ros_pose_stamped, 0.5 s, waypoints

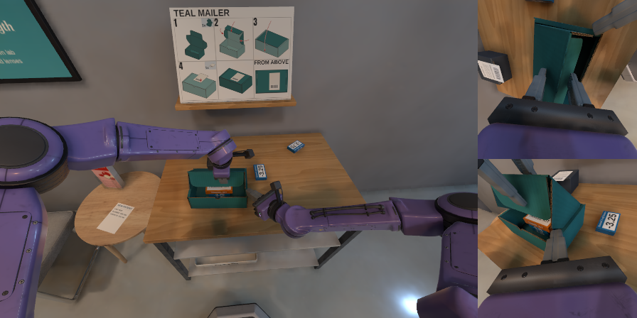R 511 -80 97, 77 53 -36, 56 -83 0, 0. L 560 12 155, 32 -2 -95, -94 7 -32, 43. Base. Head -5 45. Camera 129 -7 664, 70 -6 -71, -8 -100 0
right_pose: {position: {x: 0.5107, y: -0.0801, z: 0.0967}, orientation: {x: -0.789, y: -0.244, z: -0.539, w: 0.167}}
right_gripper: {position: 0.0000}
left_pose: {position: {x: 0.5600, y: 0.0121, z: 0.1547}, orientation: {x: -0.673, y: 0.721, z: -0.119, w: 0.113}}
left_gripper: {position: 0.0434}
base: {forward: 0.0000, left: 0.0000, turn_left: 0.000}
head: {pan: -0.083, tilt: 0.789}

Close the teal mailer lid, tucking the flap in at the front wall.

right_pose: {position: {x: 0.5111, y: -0.0806, z: 0.0928}, orientation: {x: -0.792, y: -0.244, z: -0.534, w: 0.165}}
right_gripper: {position: 0.0003}
left_pose: {position: {x: 0.5407, y: 0.0138, z: 0.1120}, orientation: {x: -0.644, y: 0.689, z: -0.242, w: 0.225}}
left_gripper: {position: 0.0660}
base: {forward: 0.0001, left: 0.0000, turn_left: 0.000}
head: {pan: -0.080, tilt: 0.789}
